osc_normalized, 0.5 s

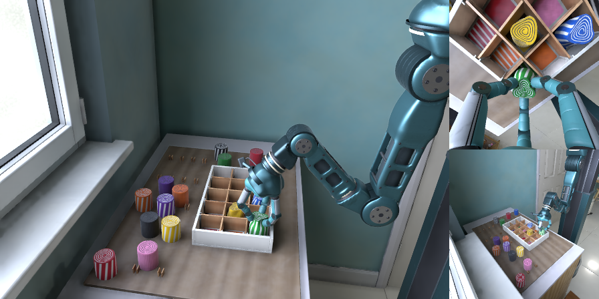R 402 19 99, 6 -6 -100, -96 -28 -4, 29, tips 0 -22 152, 20 11 151, -21 12 152. Base. Camera 396 817 707, 11 -88 -46, -99 -14 3

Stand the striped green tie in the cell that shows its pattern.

[0.000, 0.000, -0.150, 0.000, 0.000, 0.000, 0.65, 0.000, 0.000, 0.000, 0.000, 0.000, 0.000, 0.000, 0.000, 0.000, 0.000, 0.000, 0.000]
